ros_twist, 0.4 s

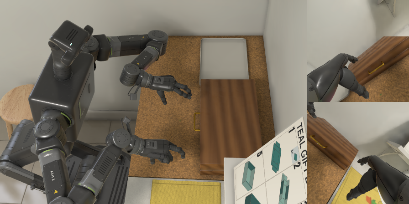R 472 -180 158, 31 4 -95, 92 24 31, 96, tips 15 -12 123, 24 106 124, 6 106 126, -10 40 66, -22 39 60. L 462 108 155, 48 5 -88, -87 -4 -48, 96, tips 15 12 123, 24 -105 125, 7 -106 126, -10 -40 66, -21 -39 59. Base. Camera 679 -944 1433, -19 61 -77, 98 19 -8

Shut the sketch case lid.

right_twist: {linear: {x: -0.001, y: 0.000, z: 0.001}, angular: {x: -0.01, y: -0.01, z: 0.00}}
right_gripper: {position: 0.096}
right_thumb: {thumb_x: 0.000, thumb_y: 0.000, thumb_z: 0.000}
right_index: {index_x: 0.000, index_y: 0.000, index_z: 0.000}
right_middle: {middle_x: 0.000, middle_y: 0.000, middle_z: 0.000}
right_ring: {ring_x: 0.000, ring_y: 0.000, ring_z: 0.000}
right_little: {little_x: 0.000, little_y: 0.000, little_z: 0.000}
left_twist: {linear: {x: -0.003, y: 0.003, z: 0.004}, angular: {x: 0.00, y: 0.00, z: 0.00}}
left_gripper: {position: 0.096}
left_thumb: {thumb_x: 0.000, thumb_y: 0.000, thumb_z: 0.000}
left_index: {index_x: 0.000, index_y: 0.000, index_z: 0.000}
left_middle: {middle_x: 0.000, middle_y: 0.000, middle_z: 0.000}
left_ring: {ring_x: 0.000, ring_y: 0.000, ring_z: 0.000}
left_little: {little_x: 0.000, little_y: 0.000, little_z: 0.000}
cmd_vel: {linear: {x: 0.000, y: 0.000}, angular: {z: 0.000}}
